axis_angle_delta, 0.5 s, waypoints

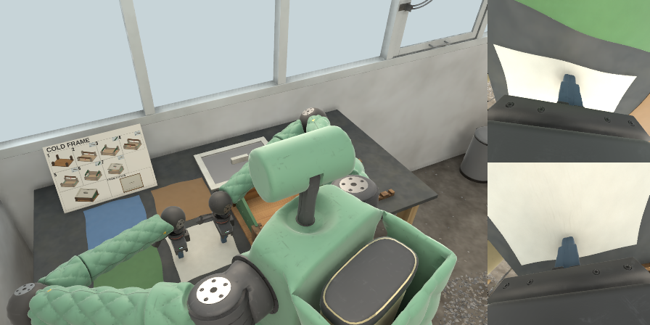R 523 -100 13, 0 0 -100, 95 -32 0, 0. L 581 71 13, 0 0 -100, 95 -32 0, 0. Base. Camera -295 489 1235, 58 -51 -63, -67 -74 -3

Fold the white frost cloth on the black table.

right position: 0.0 0.0 0.6; rotation: 0.25 0.40 -0.88 0.3; gripper: 4.1
left position: 0.0 -0.1 0.6; rotation: -0.23 0.94 -0.23 0.2; gripper: 4.0
base: 0.0 0.0 0.0
